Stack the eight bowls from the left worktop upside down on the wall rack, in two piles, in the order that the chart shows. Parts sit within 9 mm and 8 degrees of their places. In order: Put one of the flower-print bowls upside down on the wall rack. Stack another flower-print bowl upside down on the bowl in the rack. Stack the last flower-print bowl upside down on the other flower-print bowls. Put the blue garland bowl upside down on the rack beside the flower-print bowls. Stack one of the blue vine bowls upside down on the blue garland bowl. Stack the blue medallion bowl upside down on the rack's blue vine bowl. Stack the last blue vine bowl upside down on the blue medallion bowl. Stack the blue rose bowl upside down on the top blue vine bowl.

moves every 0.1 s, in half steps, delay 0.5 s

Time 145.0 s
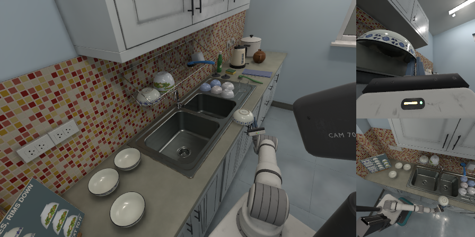C536 R623701512488425565599484499006e605675418

R507526490
R515540480498500499500
R526546474492498499500
R547528470479492498500
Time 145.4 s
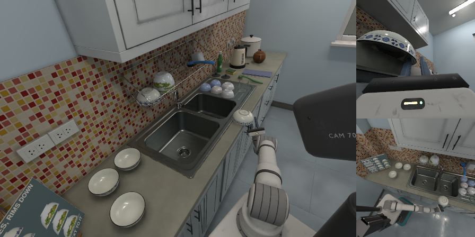C536 R623701512488424564599484500022e605675418

R562500466466484494500
R551464461453474493500
R522440457444466494540
R490424461441464495540
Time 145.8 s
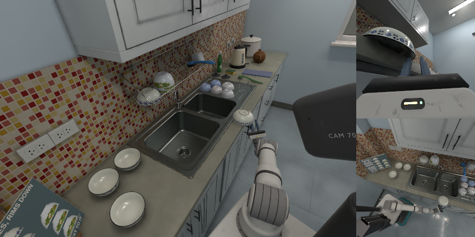C536 R626708509488426566599484501022e607681415

R465422465440466494540
R444424478437472490540
R432426486436478488540
R428432495436488486540
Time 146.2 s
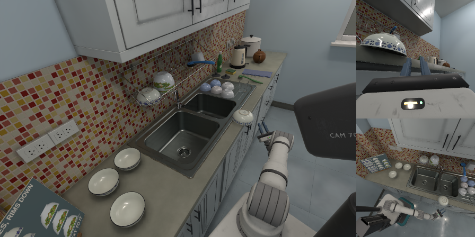C536 R636703501473451583596484522023e623654411

R431440503442496484536
R440454514454502485500
R451468523466506488500
R466486529480504491500
